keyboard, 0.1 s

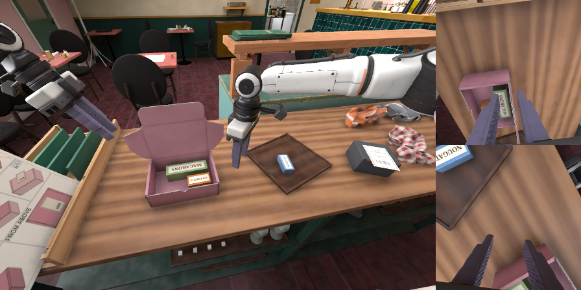R 73 401 377, -1 100 1, -49 0 -87, 51. L -322 296 388, 42 91 8, -21 1 98, 30. Base. Head -12 42. Camera 511, 0 67 74, 100 0 0

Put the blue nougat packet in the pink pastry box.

R> d26 f2 w7 e8
